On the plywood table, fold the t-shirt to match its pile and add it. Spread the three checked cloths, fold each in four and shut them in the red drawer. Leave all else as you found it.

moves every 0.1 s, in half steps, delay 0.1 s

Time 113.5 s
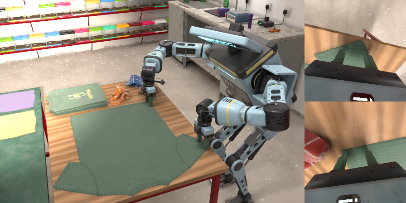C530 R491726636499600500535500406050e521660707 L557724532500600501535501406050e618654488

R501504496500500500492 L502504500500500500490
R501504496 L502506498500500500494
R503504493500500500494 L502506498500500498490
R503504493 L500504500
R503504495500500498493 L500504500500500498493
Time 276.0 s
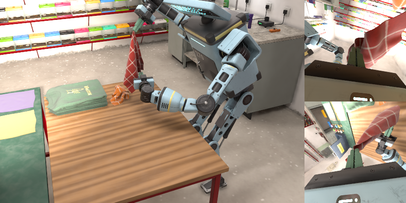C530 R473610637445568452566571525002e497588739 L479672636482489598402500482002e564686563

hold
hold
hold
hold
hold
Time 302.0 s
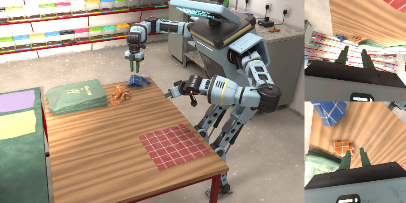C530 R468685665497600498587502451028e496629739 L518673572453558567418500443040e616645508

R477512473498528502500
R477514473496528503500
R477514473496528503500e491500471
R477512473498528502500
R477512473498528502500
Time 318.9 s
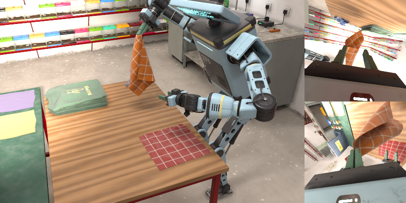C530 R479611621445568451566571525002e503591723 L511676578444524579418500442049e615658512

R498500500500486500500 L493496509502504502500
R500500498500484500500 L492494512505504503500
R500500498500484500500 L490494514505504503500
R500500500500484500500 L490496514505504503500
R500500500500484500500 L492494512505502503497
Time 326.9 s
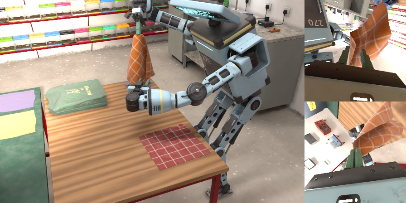C530 R479612621495568427530571564002e497608728 L486667603525493597403500525034e549665556

L502500510
L506500521500500500497
L508500525
L508498523500500500496
L508498523
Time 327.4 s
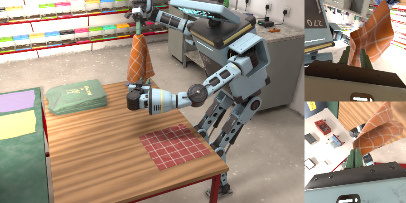C530 R479611621495568427530571564002e497608728 L487667607525493597403500525029e551668555

L508500523
L510500523
L510498523500500500495
L510500523
L510500521
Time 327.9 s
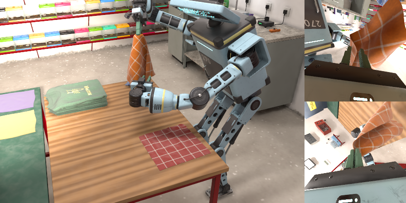C530 R479611621495568427530571564002e497608728 L490666613525493597403500525024e553671554

L506500513
hold
L500500500
hold
L500500500500500500488
hold
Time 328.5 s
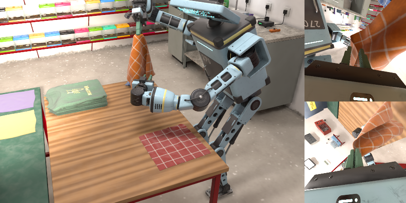C530 R479611621495568427530571564002e497608728 L491666615525493597403500525024e554672554

L500500500
hold
L500500500500500500488
hold
hold
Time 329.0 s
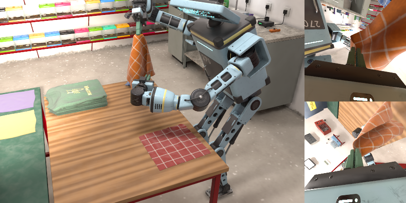C530 R479611621495568427530571564002e497608728 L491666615525493597403500525002e554672554

hold
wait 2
R498502502 L499498494498498500500
R497504505500502498500 L500498488492496501500e507490479
R493506507501506494500 L501496482486494502500e511486468
R493508509502508489500 L500496476482490503500e516484463
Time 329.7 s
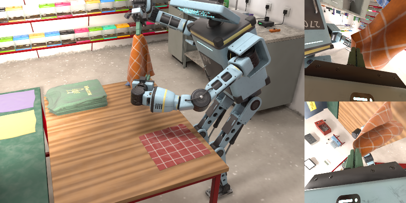C530 R479612622495568427532570564002e497608729 L491666614523497597403501523002e555671550

R492510512502508489500 L499494472480488501500
R492512512500508490500 L501492471478488502500
R489514510500510490500 L501494471478490504500
R491512510502510489500 L499492472478490504500
R491514510502508488500 L499492472478488502500
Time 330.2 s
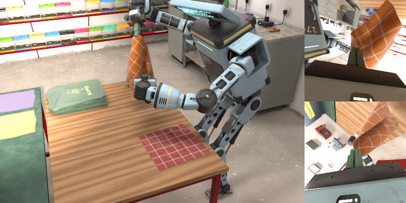C530 R476615624496570428544566561002e497610731 L491664606513517598401501513002e560665541

R491514510500508488500 L499490472478488502500
R491514510500510490500 L500490474478488504500
R493514509502510489500 L500488474478488504500
R493516507502508489500 L500488474478488504500
R491518508502508489500 L498488474478488502500
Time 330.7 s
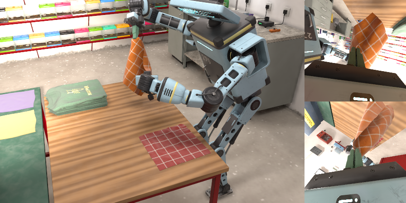C530 R474619627497571430555560558002e497612733 L491661599501537593400500501002e564659533

R491518508502510489500 L498488476478488502500
R493518507500510488500e501502508 L498486476478488504500e512464476
R495518505500508490500 L500486476478488504500
R495518505502508489500 L500484476478488502500
R493520505502510489500 L498484478478488502500
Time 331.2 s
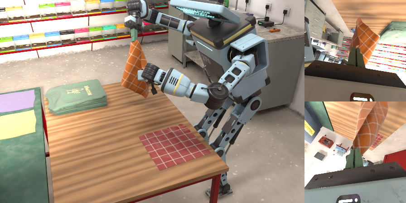C530 R472624629499572431566553554002e497613734 L491658592490555583401497490002e567650527

R491520506500510488500 L496486478478488504500
R492520503500508488500 L496486478478488504500
R494520503502508489500 L498484478478488502500
R496520503502510489500 L498482478478488502500
R496522503500510490500 L497482480478488504500
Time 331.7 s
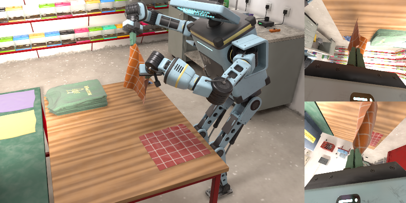C530 R471629630500573431575546549003e497615735 L490654587481569570402492481002e569643524

R494522501500510490500 L497482482478490504500
R494522499502508489500 L495482483478490502500
R495522497502508489500 L495482483478488502500
R495524497502510488500e500500502 L495482485478488504500
R496524499500510488500e500500502 L497480484478488504500
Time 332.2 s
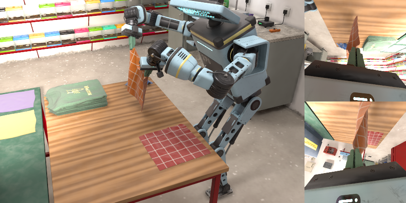C530 R469636630502574432583536542003e496617735 L489649581472582550405484473002e568633524

R496522499500508490500e498508498 L495480485478488504500
R498524498500508490500 L496482487480488501500
R497520496501508492500 L496482487482490501500e497468505
R498516498501506494500 L496486490484492503500
R500512498501504496500 L499490494488494502500
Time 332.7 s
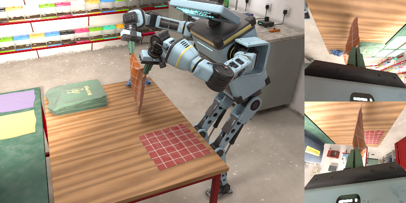C530 R468642629503574433590528535003e496620735 L488643577466589531409476467002e567625525

L499496496
hold
hold
hold
hold
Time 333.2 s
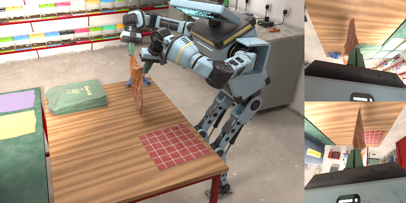C530 R468643629503574433590526534003e496620735 L488643577465590527409474466002e567625525

hold
hold
R498500500500500498500
hold
hold
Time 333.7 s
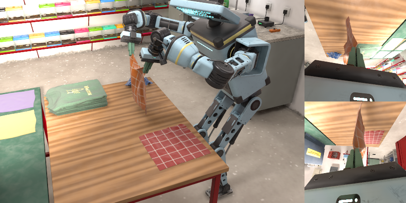C530 R468643629504574433591526534003e496620735 L488643577465590527409474466002e567625525

hold
hold
hold
hold
hold
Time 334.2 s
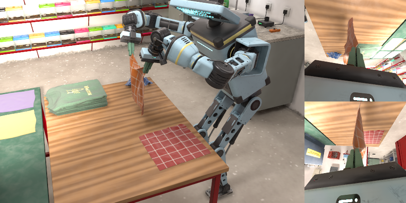C530 R468643629504574433591526534003e496620735 L488643577465590527409474466002e567625525

hold
hold
hold
hold
hold
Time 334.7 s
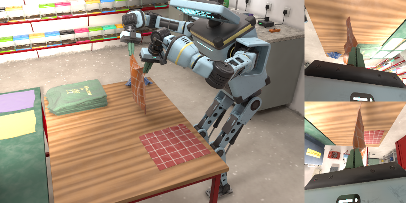C530 R468643629504574433591526534003e496620735 L488643577465590527409474466002e567625525

hold
hold
hold
hold
hold
